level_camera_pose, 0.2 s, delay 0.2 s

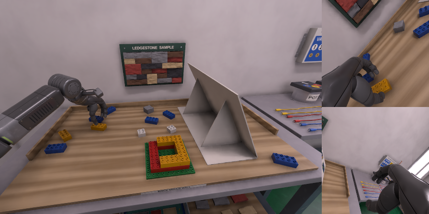R 383 67 256, 20 85 48, 33 -52 79, 50, tips 15 14 124, 24 79 125, 7 79 125, -10 40 66, -22 39 59. L -282 353 538, 0 100 0, -17 0 -99, 46, tips 15 -16 124, 24 -77 125, 7 -77 126, -10 -40 66, -21 -39 59. Base. Camera 426, 0 48 88, 100 1 0
R596517314520585548533448579050t500500500i500500500m500500500r500500500l500500500 L430588385500600500483500401046t500500500i500500500m500500500r500500500l500500500 B500500500

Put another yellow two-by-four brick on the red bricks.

Rm500501500l500499500 L430598385500600500481500402031t500494500i500508500m500509500l499500500
